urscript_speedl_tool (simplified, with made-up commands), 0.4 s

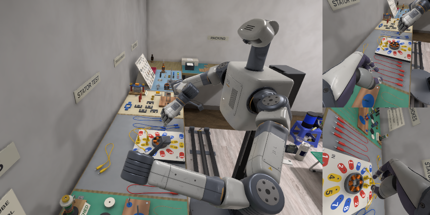R 48 568 850, -34 91 24, -61 -2 -79, 9, tips 12 29 123, 19 63 127, 6 44 74, -10 41 66, -21 40 59. L -19 517 483, 41 87 29, 58 0 -82, 8, tips 15 -30 125, 15 -63 125, 6 -43 74, -10 -40 66, -22 -39 60. Base. Camera 744, 2 48 88, 100 -3 0

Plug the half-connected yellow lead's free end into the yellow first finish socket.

right: speedl(in_tool([-0.136, 0.213, 0.044, 0.02, 1.05, 0.09]), a=5)
right: rq_move(228)
right: set_thumb([0.001, 0.000, 0.002])
right: set_index([-0.005, -0.006, -0.003])
right: set_middle([0.000, 0.000, 0.000])
right: set_ring([0.000, 0.000, 0.000])
right: set_little([0.000, 0.000, 0.000])
left: speedl(in_tool([0.000, 0.000, 0.000, 0.00, 0.00, 0.00]), a=5)
left: rq_move(233)
left: set_thumb([0.000, 0.000, 0.000])
left: set_index([0.000, 0.000, 0.000])
left: set_middle([0.000, 0.000, 0.000])
left: set_ring([0.000, 0.000, 0.000])
left: set_little([0.000, 0.000, 0.000])
set_base([0.000, 0.000, 0.000])
